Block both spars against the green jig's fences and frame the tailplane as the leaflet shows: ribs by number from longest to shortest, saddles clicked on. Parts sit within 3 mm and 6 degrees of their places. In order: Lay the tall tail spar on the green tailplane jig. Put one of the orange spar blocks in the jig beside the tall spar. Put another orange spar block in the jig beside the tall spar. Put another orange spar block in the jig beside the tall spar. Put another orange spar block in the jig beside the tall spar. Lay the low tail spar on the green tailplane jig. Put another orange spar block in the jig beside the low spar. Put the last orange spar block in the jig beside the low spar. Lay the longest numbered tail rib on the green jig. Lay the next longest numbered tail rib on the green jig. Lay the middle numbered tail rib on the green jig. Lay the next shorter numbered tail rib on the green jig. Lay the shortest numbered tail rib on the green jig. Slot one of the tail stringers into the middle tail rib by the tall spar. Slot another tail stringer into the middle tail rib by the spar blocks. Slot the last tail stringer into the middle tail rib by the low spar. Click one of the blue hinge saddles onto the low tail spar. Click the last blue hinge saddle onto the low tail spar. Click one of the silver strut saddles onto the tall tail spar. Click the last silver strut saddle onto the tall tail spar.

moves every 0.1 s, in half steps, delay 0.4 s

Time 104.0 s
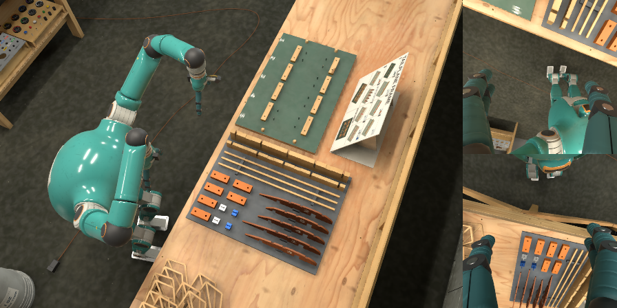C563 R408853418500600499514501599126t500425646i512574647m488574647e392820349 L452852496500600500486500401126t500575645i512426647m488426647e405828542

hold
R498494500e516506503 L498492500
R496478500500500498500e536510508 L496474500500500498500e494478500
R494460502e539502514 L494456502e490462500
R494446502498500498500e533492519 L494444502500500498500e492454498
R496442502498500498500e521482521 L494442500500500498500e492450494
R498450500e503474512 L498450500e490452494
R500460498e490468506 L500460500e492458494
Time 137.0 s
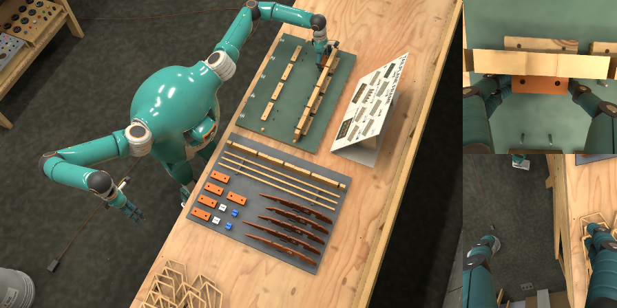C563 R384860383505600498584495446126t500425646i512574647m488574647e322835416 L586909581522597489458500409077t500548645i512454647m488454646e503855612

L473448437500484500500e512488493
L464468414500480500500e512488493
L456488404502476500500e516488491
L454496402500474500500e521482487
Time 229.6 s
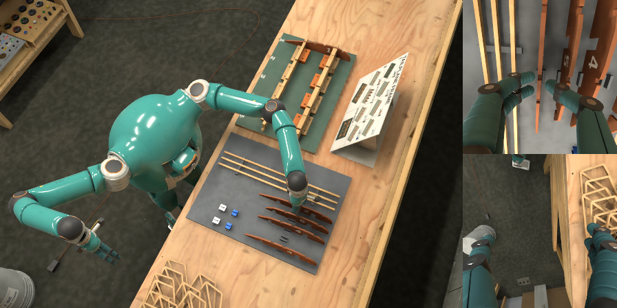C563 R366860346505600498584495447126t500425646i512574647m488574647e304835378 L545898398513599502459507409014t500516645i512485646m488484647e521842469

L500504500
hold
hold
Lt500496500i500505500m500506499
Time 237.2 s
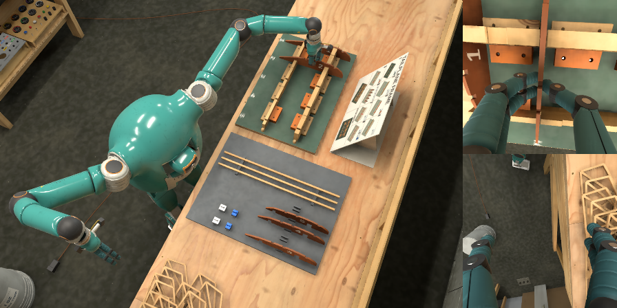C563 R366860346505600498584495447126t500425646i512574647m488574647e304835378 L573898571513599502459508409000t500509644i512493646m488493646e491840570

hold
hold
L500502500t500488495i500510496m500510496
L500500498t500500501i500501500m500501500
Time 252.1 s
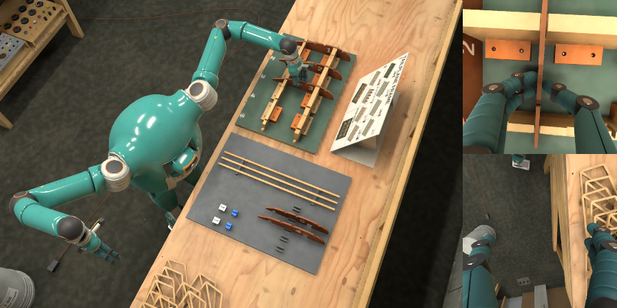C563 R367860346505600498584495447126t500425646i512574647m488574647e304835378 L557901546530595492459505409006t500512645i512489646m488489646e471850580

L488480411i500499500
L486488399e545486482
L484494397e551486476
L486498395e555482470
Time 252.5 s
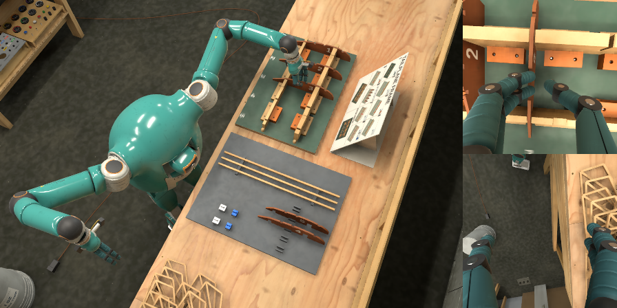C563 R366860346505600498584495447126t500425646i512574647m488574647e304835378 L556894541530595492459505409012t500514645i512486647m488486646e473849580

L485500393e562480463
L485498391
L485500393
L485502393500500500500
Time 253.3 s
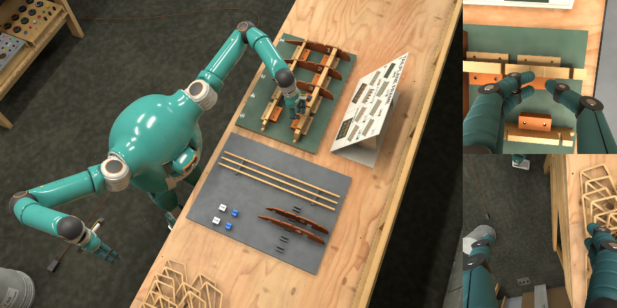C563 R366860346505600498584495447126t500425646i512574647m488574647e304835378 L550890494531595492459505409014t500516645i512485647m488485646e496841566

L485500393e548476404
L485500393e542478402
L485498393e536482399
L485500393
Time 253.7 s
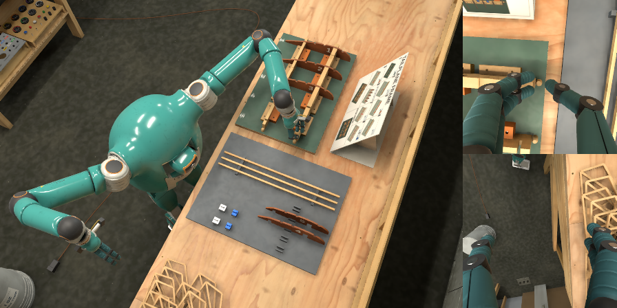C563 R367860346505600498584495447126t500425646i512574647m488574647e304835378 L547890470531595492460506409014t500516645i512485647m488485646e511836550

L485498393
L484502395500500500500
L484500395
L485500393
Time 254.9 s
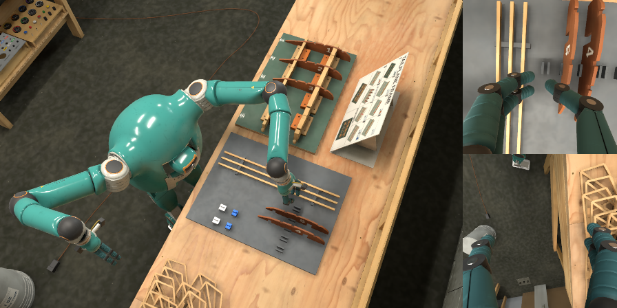C563 R367860346505600498584495447126t500425646i512574647m488574647e304835378 L538890401531595493460506409014t500516645i512485647m488485646e522831482

L494524452
L497524472
L498522490
L500514498
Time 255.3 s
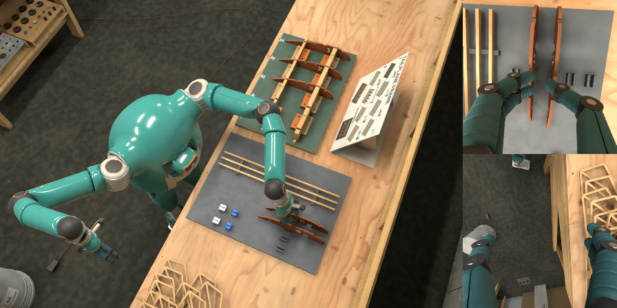C563 R367860346505600498585495447126t500425646i512574647m488574647e304835378 L536893383531595493460507409014t500516645i512485647m488485646e515835463

hold
hold
hold
L502512502
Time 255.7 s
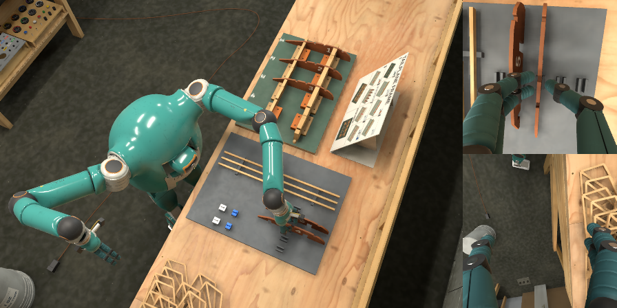C563 R367860346505600498584495447126t500425646i512574647m488574647e304835378 L535898378531595493460506409014t500516645i512485647m488485646e511839456

L502526502
L502528502
L500522502
hold
L500504500
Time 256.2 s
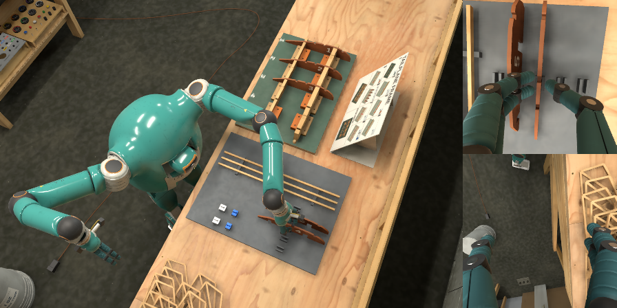C563 R366860346505600498584495447126t500425646i512574647m488574647e304835378 L535899378531595493460506409014t500516645i512485647m488485646e512839456

hold
hold
Lt500497500i500504500m500503500
Li500505500m500504500
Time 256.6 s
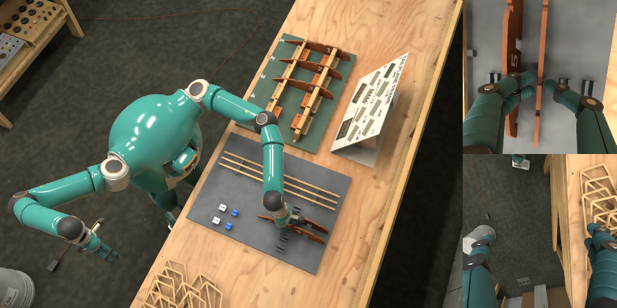C563 R367860346505600498584495447126t500425646i512574647m488574647e304835378 L535904378531595493460506409014t500516645i512485647m488485646e512842456

Lt500496500i500505500
Lt500496500i500505500m500504500
Li500505500m500504500
Lt500496501i500505500m500504501
Lt500501500i500500499m500504500
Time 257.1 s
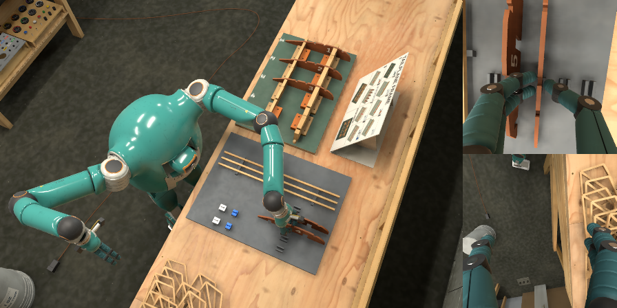C563 R367860346505600498584495447126t500425646i512574647m488574647e304835378 L536904378531595493460506409009t500513645i512488647m488487646e512842456

Lt500495498i500505498m500503499
Lt500485492i500513494m500511494
Lt500476487i500519491m500517491
Lt500474485i500520490m500519490
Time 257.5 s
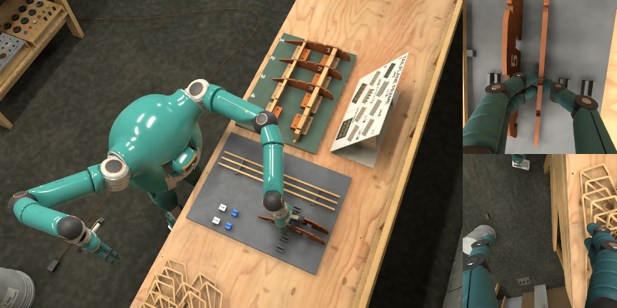C563 R366860346505600498584495447126t500425646i512574647m488574647e304835378 L535904378531595493460506409003t500511646i512491647m488490647e512842456

Li500520489
hold
Lm500519490
L500496500
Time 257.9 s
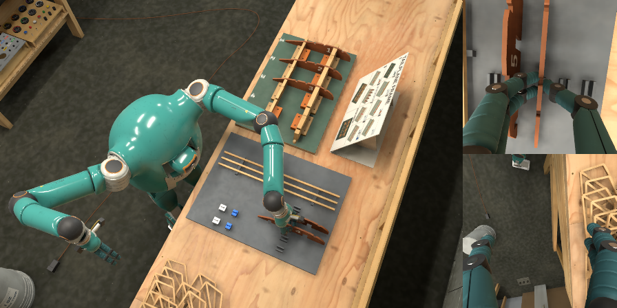C563 R367860346505600498584495447126t500425646i512574647m488574647e304835378 L536904378531595493460506409000t500510645i512493646m488492646e512842456

L500482500
L500466500
L500450506
L501438516
L503430534
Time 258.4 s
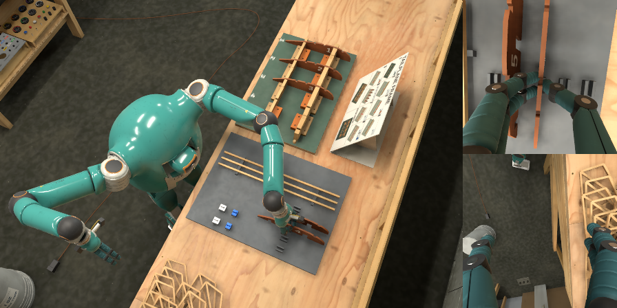C563 R367860346505600498584495447126t500425646i512574647m488574647e304835378 L535903378531595493460506409000t500509645i512493646m488492646e512842456

L504436556
L507448576
L510462589502500500500
L512476597
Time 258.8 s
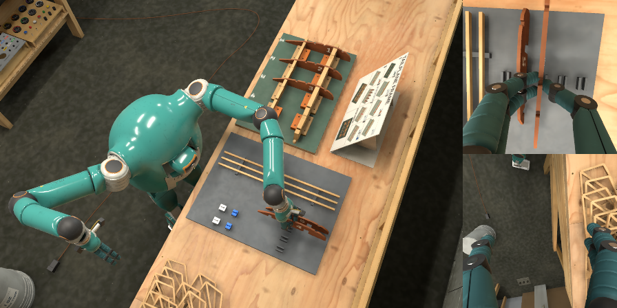C563 R367860346505600498584495447126t500425646i512574647m488574647e304835378 L536893379531595493460506409000t500509645i512493646m488492646e512836458

L512486601e526480599
L510494605e520484601
L509498606
L511498607
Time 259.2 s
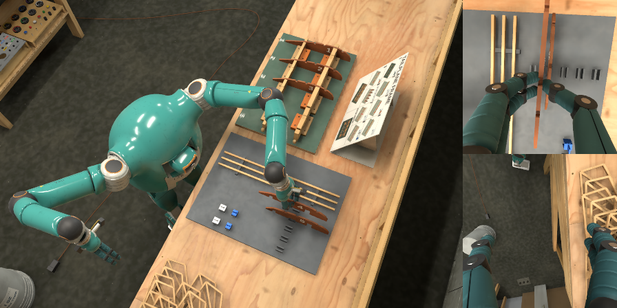C563 R367860346505600499584495447126t500425646i512574647m488574647e304835378 L537882395531595493460506409000t500509645i512493646m488492646e518829473

L511502607
L512500605
L512500605
L512500605
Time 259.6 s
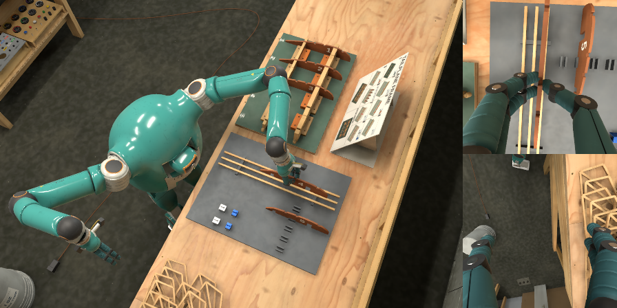C563 R366860346505600498584495447126t500425646i512574647m488574647e304835378 L539880421531595493460506409000t500509645i512493646m488492646e522826496

L511500607
L511500607
L511500607
L509500606
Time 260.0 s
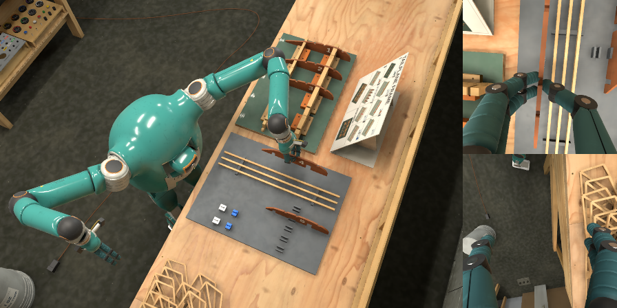C563 R367860346505600499584495447126t500425646i512574647m488574647e304835378 L541880441531595493460506409000t500509645i512493646m488492646e522828519

L509500606
L512500605
L512500605e441532576
L512500605e439536569
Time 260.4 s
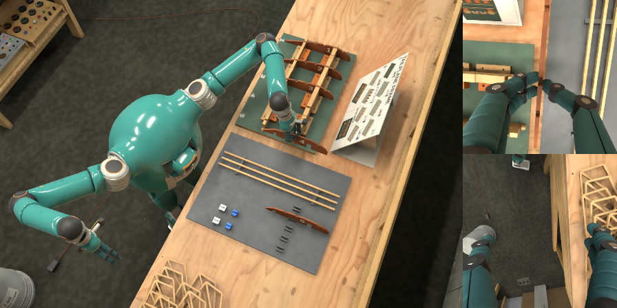C563 R367860346505600499584495447126t500425646i512574647m488574647e304835378 L543880467531595493460506409000t500509645i512493646m488492646e515832542

L512500603
L510498595502498498500
L509502582
L507504568i500520490
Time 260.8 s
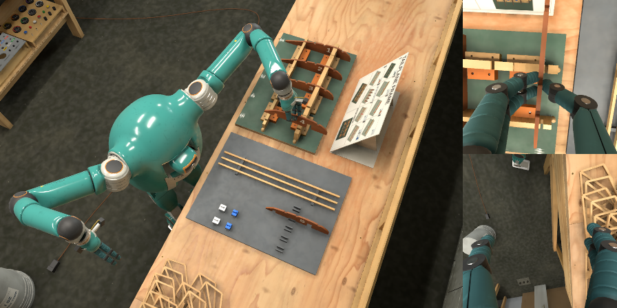C563 R367860346505600499584495447126t500425646i512574647m488574647e304835378 L545880488531595493460506409000t500509645i512493646m488492646e502838560

L506506554e467520523
L503512534
L501514516
L502510504
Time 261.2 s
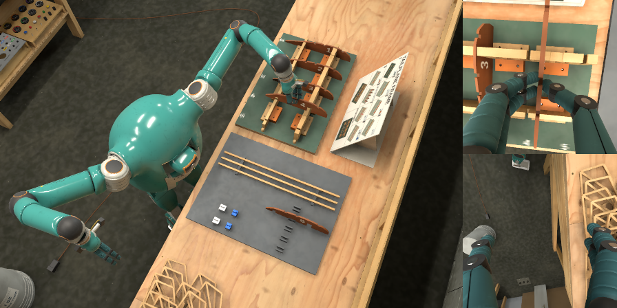C563 R366860346505600498584495447126t500425646i512574647m488574647e304835378 L547880508531595494460507409000t500509645i512493646m488492646e489844572

hold
L500500500
hold
hold
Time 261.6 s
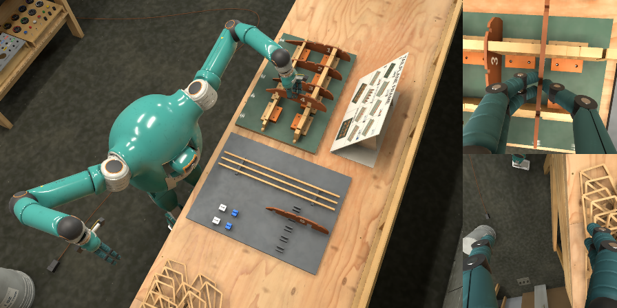C563 R367860346505600498584495447126t500425646i512574647m488574647e304835378 L547883517531595494460507409000t500509645i512493646m488492646e484847575

hold
L500506500498500500500
L500512500496498500500
L498516502
L498518500
L500524500
L500532500
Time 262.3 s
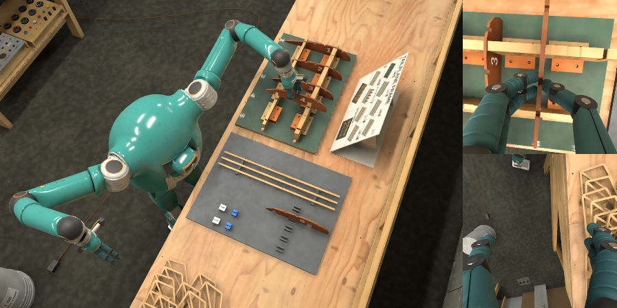C563 R367860346505600498584495447126t500425646i512574647m488574647e304835378 L548884517531595493460507408000t500509645i512493646m488492646e483847576

L500534500
L500530500e498508502
L500526500m500520489
L500526500
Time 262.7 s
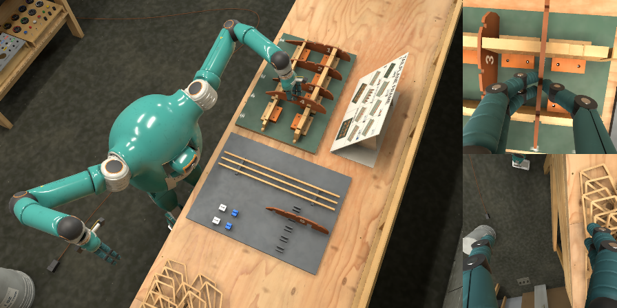C563 R366860346505600498584495447126t500425646i512574647m488574647e304835378 L547888517531595493461506408000t500509645i512493646m488492646e482848576

L500528500
L500526500
L500524500
L500520500
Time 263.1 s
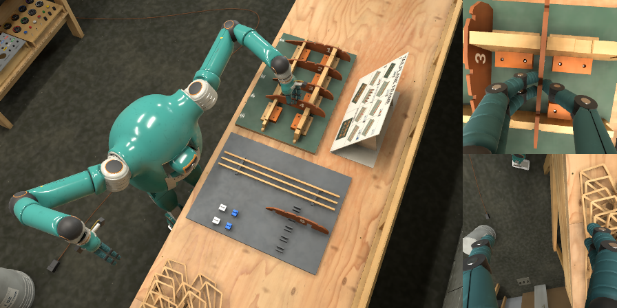C563 R367860346505600498584495447126t500425646i512574647m488574647e304835378 L547895517531595493461506408000t500509645i512493646m488492646e481849577

L500512500
hold
hold
Lt500481490i500515494m500515493
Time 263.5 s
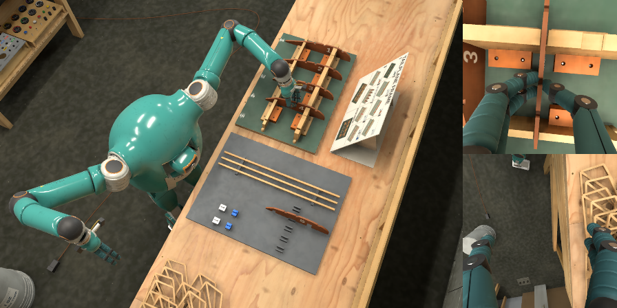C563 R367860346505600498584495447126t500425646i512574647m488574647e304835378 L547901517531595493461506408000t500509645i512493646m488492646e480848577

L500502500t500493497i500505498m500505498
Lt500501500i500499500m500499500
L500498500t500502500i500498500m500498500
L500486500t500503500i500497500m500497500
L500472496t500504500i500496500m500497500
L499460482t500505500i500495500m500496500e518500491
L498458462500500502500t500503500m500496500
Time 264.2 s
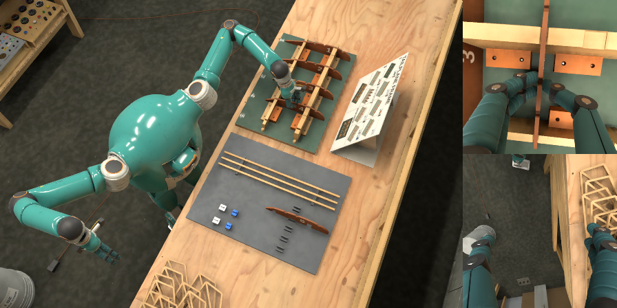C563 R366860346505600499584495447126t500425646i512574647m488574647e304835378 L547901517532595493461506408001t500510645i512492647m488491646e480848577

L497468436
L494478414502500502500
L492488402
L492494398502500502500
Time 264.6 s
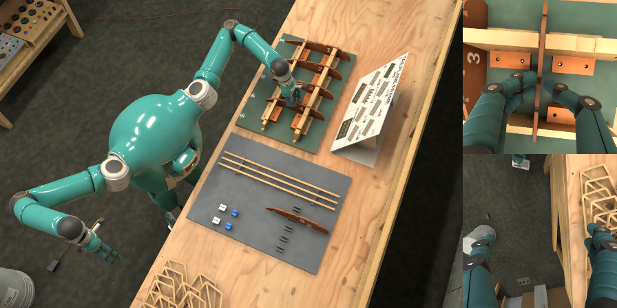C563 R367860346505600498584495447126t500425646i512574647m488574647e304835378 L547897516531595493461506408009t500514645i512488647m488488646e482848576

L494496398
L494498396500502504500
L492500396
L492500396500500502500
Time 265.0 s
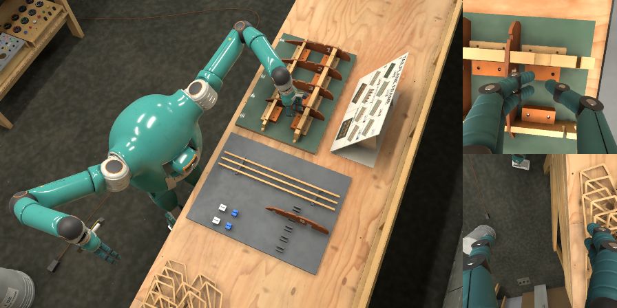C563 R366860346505600498584495447126t500425646i512574647m488574647e304835378 L546891501530595493461506408014t500516645i512485647m488485646e495842568

L493500394500500502500e550472402
L493500394500500502500e542472398
L492498396500500502500e534476399
L492500398e528484399
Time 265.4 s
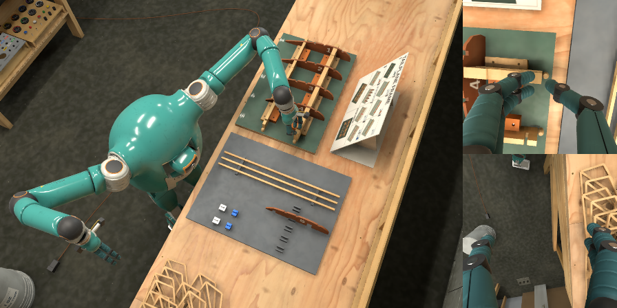C563 R367860346505600498584495447126t500425646i512574647m488574647e304835378 L545890475528596494460506408014t500516645i512485647m488485646e510836551

L492500396500502502500e520486397
L492502396502502502500
L492498396
L492500398500500502500
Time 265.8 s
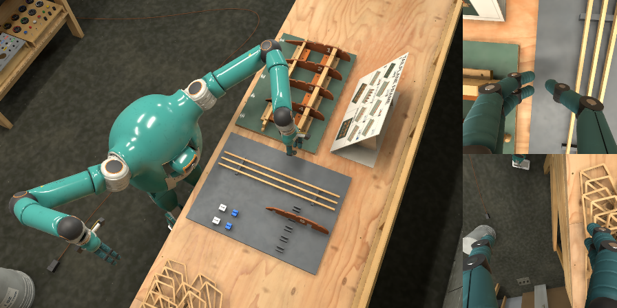C563 R367860346505600498584495447126t500425646i512574647m488574647e304835378 L544890452526596495460506408014t500516645i512485647m488485646e520830529

L494500398500500502500
L494502402500500502500
L492504406
L494506412500502502500
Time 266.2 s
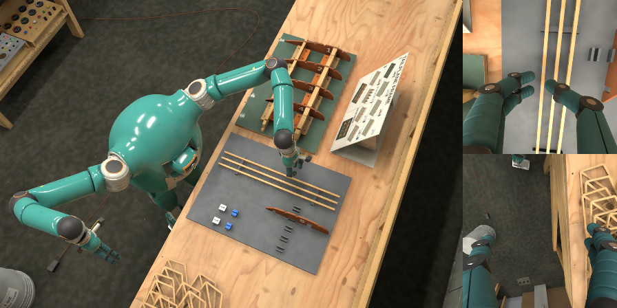C563 R367860346505600498584495447126t500425646i512574647m488574647e304835378 L542890429525597496460507409014t500516645i512485647m488485646e524828506

L493510418
L495514426500500500500
L497520440
L498524454500500500500
